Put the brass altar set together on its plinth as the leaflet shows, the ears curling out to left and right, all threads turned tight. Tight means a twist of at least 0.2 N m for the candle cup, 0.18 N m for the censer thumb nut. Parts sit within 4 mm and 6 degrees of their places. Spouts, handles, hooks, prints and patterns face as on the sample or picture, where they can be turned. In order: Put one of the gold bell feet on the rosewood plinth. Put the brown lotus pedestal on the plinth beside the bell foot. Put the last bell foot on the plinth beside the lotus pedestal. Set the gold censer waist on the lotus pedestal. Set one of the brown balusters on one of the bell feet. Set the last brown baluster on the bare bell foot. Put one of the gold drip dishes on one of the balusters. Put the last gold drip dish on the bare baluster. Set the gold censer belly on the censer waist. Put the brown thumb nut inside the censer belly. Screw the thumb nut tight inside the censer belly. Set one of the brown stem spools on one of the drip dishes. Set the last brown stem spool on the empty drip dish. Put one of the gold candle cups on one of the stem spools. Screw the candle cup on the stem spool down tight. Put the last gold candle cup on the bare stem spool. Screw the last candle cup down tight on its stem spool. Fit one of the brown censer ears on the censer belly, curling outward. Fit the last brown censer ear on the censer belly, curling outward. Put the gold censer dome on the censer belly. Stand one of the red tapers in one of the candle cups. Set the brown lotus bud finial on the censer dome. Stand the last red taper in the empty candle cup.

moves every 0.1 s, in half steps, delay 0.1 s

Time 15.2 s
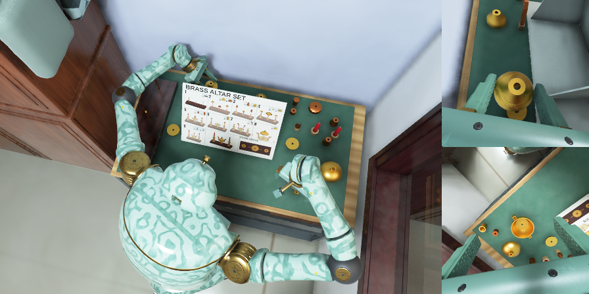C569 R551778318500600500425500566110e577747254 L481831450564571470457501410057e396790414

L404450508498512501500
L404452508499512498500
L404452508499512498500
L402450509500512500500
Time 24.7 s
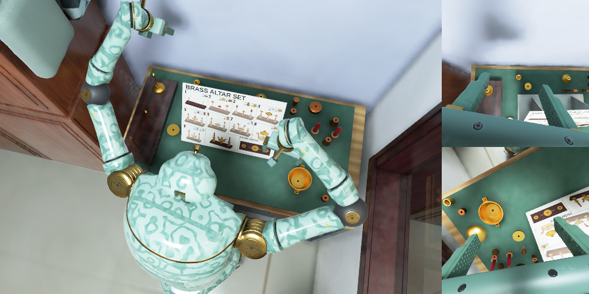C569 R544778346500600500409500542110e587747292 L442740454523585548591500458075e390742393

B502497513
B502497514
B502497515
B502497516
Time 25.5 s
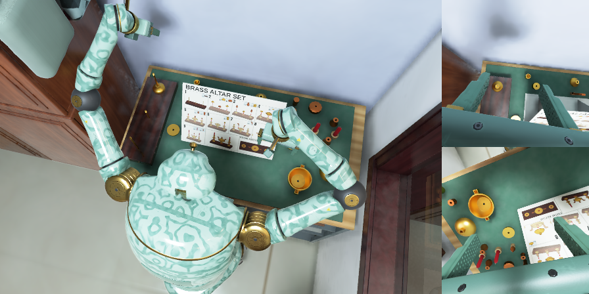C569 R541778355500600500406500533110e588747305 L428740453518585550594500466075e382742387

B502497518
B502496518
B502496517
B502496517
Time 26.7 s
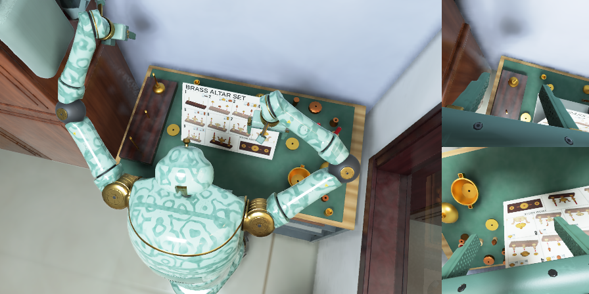C569 R533778368500600500402500519110e587747325 L407740449511585552598500480075e371742377

B501498509
B501498507
B500499506
B500499504
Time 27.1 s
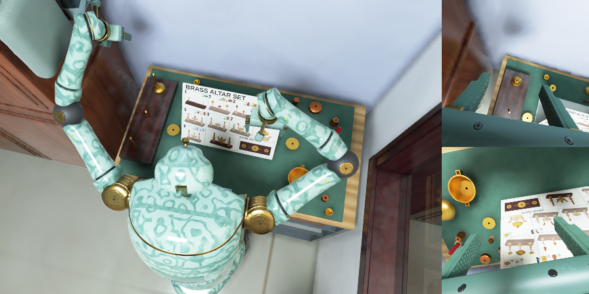C569 R531778370500600500401500517110e586747329 L404740447509585553599500483075e369742374

B500499503
hold
hold
hold
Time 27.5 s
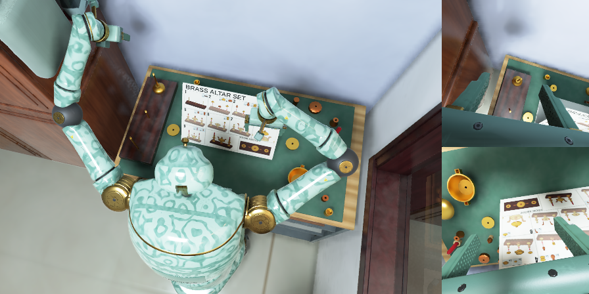C569 R531778370500600500401500516110e586747330 L403740447509585553599500483075e369742373

hold
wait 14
L497498486
L495498472
L490498454
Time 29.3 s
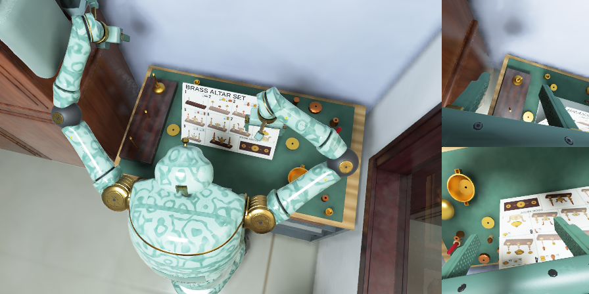C569 R531778370500600500401500516110e586747330 L402740444509584553599500483075e367743372

L489500440
L489500436
L485498437500500500500
L485496449
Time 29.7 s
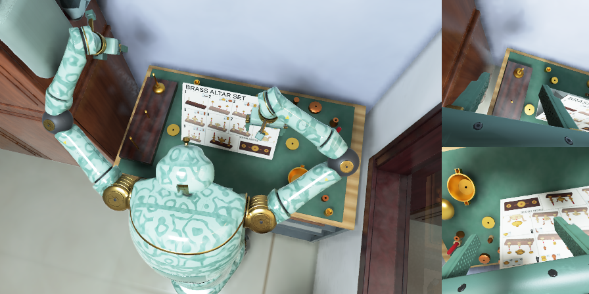C569 R531778370500600500401500516110e587747330 L402740435509584553599500483075e361744368

L496498494 B500500500
hold
hold
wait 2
L502502494
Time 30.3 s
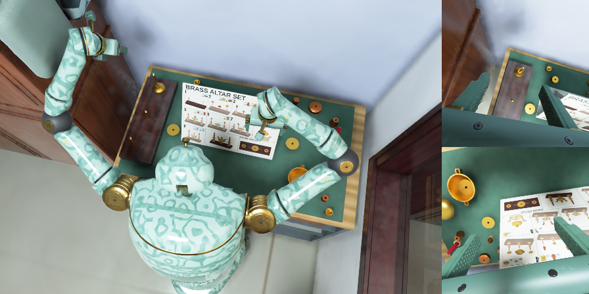C569 R531778370500600500401500516110e587747330 L402740435509585552599500483075e360744368

L508506494
L512510495
L512508497
hold
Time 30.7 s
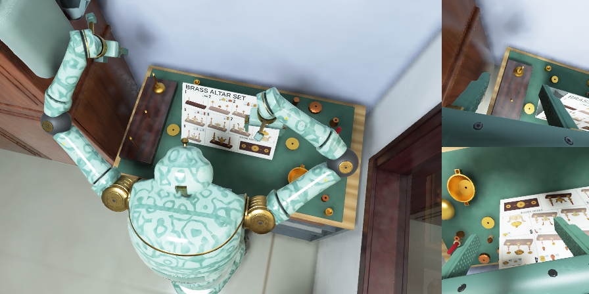C569 R531778370500600500401500516110e586747330 L403742434509584553599500483075e360745368

hold
hold
hold
E503495
E511476
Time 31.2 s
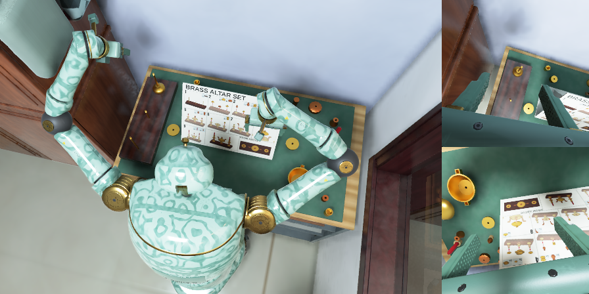C569 R531778370500600500401500516110e587747330 L403742434509585553599500483075e360745369

E525448
E541415
E555386
E565364
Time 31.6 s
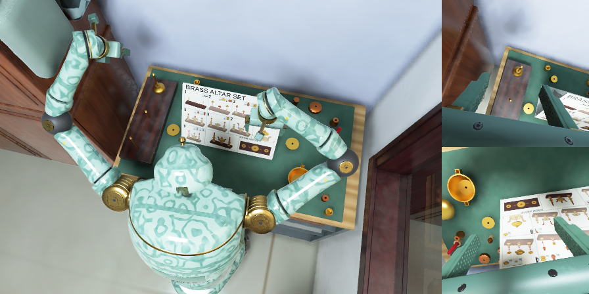C569 R531778370500600500401500516110e587747330 L404742434509585553599500483075e360745369

E571351
E573348
E569356
E560375
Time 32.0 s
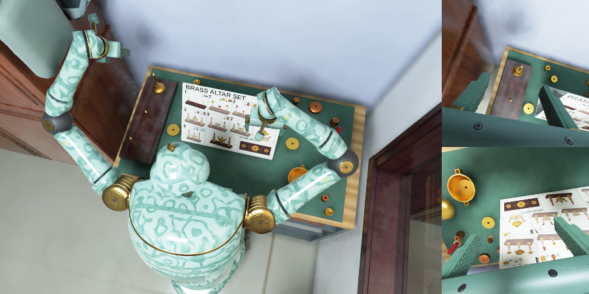C569 R531778370500600500401500516110e587747330 L404742434509585553599500483075e360745369

E547402
E531436
hold
hold
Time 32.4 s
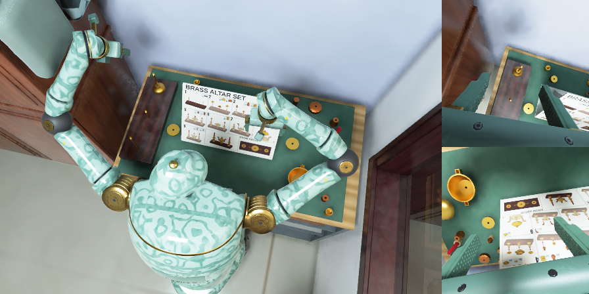C569 R531778370500600500401500516110e587747330 L404742434509585553599500483075e360745369

hold
hold
hold
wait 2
E493508
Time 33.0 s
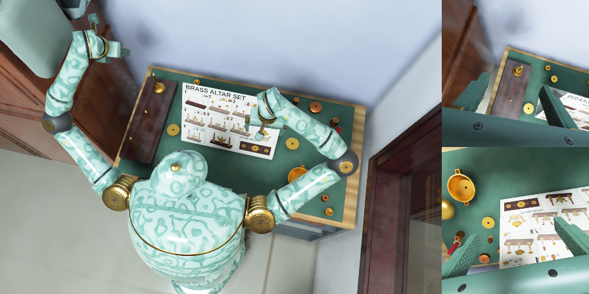C569 R531778370500600500401500516110e587747330 L404742434509585553599500483075e360745369

E477529
E453559
E427591
E405619
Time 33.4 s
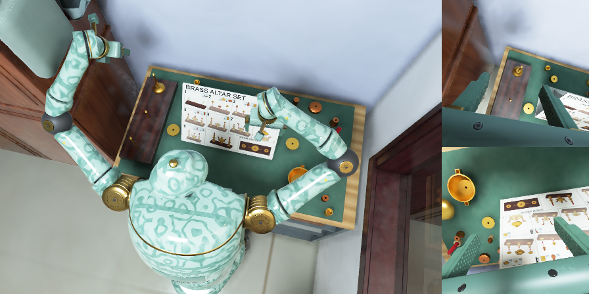C569 R531778370500600500401500516110e587747330 L404742434509585553599500483075e360745369

E388640
E379651
E379651
E388641
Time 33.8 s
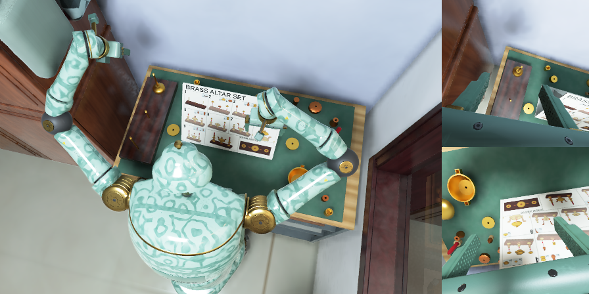C569 R531778370500600500401500516110e587747330 L404742434509585553599500483075e360745369

E404620
E427592
E454557
hold
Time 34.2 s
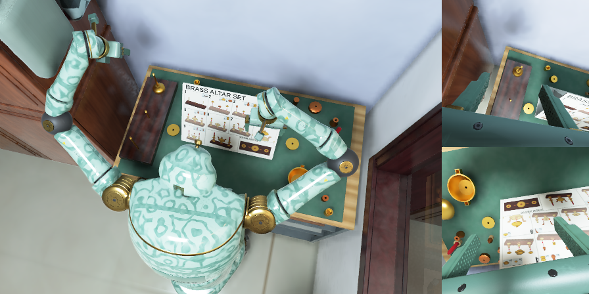C569 R531778370500600500401500516110e587747330 L404742434509585553599500483075e360745369

hold
hold
hold
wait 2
L515504495
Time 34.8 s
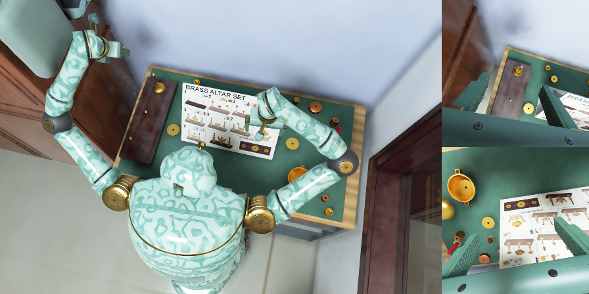C569 R531778370500600500401500516110e587747330 L404742434509585553599500483075e360745369

L529508487
L543510474
L548508458
L543500434
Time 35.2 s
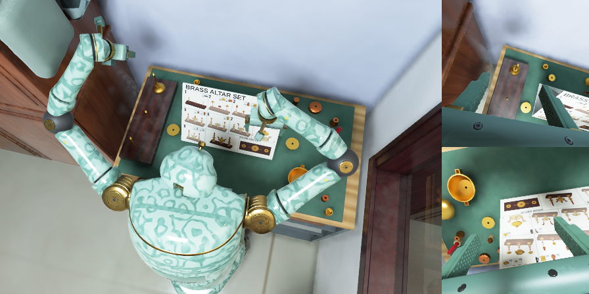C569 R531778370500600500401500516110e587747330 L411744430509584553599500483075e361745370

L532492417
L519488414
L511486420
L509488439
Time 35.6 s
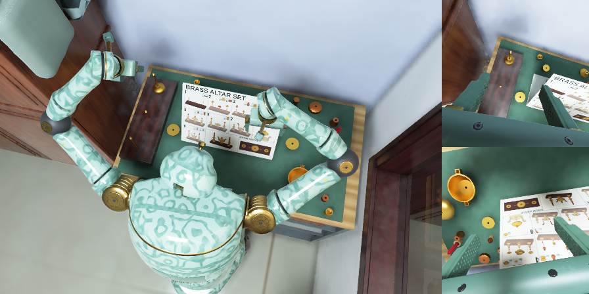C569 R531778370500600500401500516110e587747330 L417743415509584553599500483075e360743367

L506492459
L503496479
hold
hold
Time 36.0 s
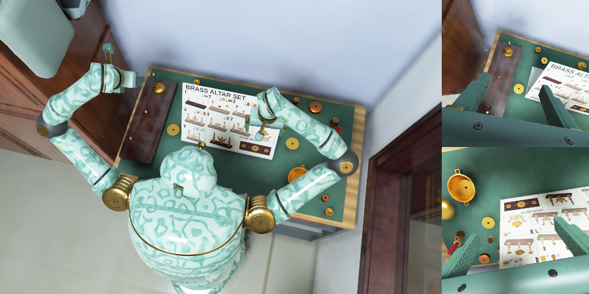C569 R531778370500600500401500516110e587747330 L418742406509584553599500483075e359741364

hold
B500500501
B500498511
B501494528
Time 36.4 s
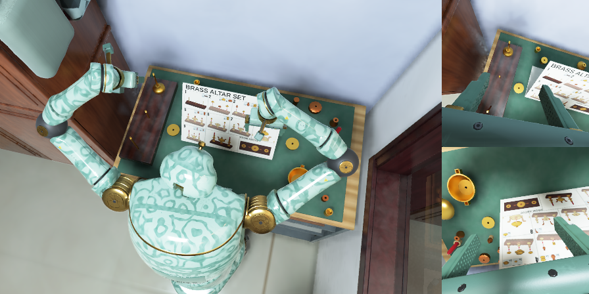C569 R531778370500600500401500516110e586747330 L418742406509585553599500483075e359741364

B502491540
B502491539
B501494526
hold
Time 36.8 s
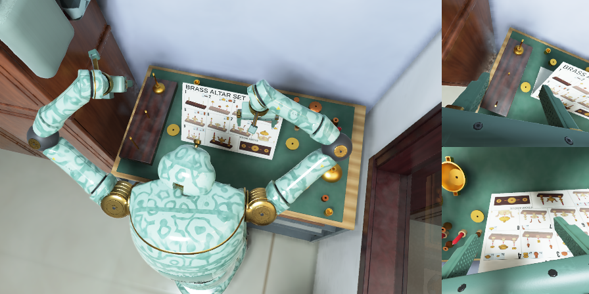C569 R523778378500600500400500505110e584747342 L407742401503585553600500494075e353741354

hold
hold
hold
hold
R499498498500530500500
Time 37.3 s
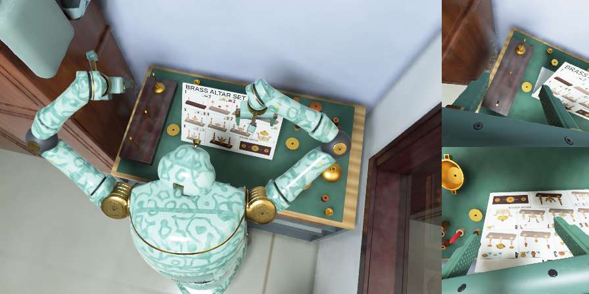C569 R523778378500600500400500505110e583747344 L407742400503585553600500495075e353741352

R499498498500562500500
R500500500500584500500
R500500500500596500500
R500500500500600500500
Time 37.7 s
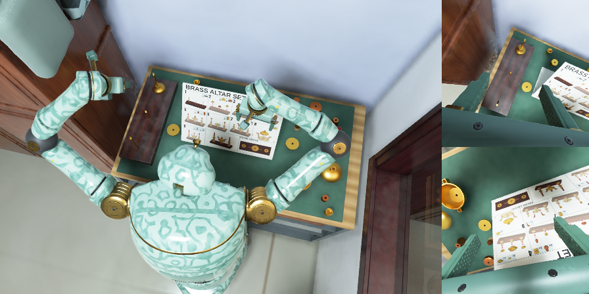C569 R523778378500600500410500543110e583748345 L407742400503585553600500495075e353741352

R502498499500596500500
R514498508501566502500
R528500519499532503500
R549502535496522508500
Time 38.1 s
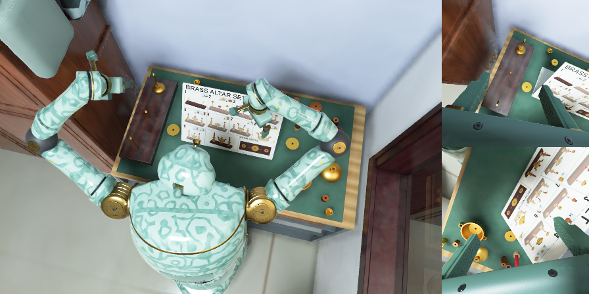C569 R524778379499600500454500589110e584750346 L407742400503585553600500495075e353741352

R565502550495526510500
R577510559496530512500
R582516561499534513500
R584526561499534513500
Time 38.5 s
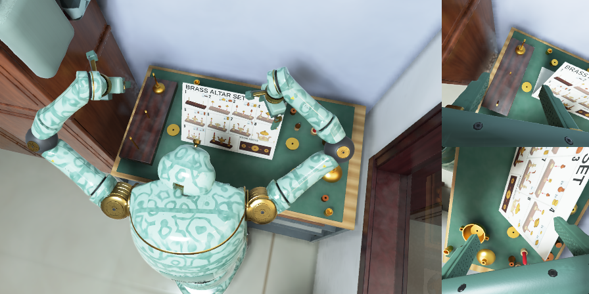C569 R537779389491600497472500596110e588753342 L407742400503584553600500495075e353741352

R583536559499534513500
R578548556500536513500
R578554555500536513500
R574560551503536514500
